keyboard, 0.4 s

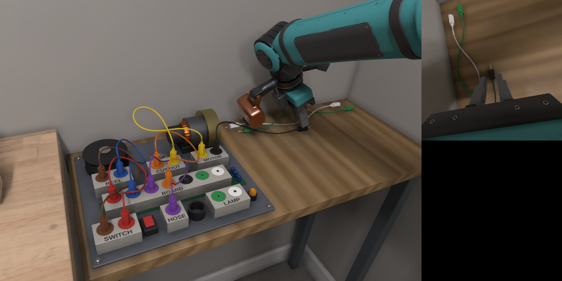R 252 427 727, 43 89 18, 37 0 -93, 24. Camera 461, 3 57 82, 100 -5 0

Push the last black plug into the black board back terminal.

> d6 f15 w2
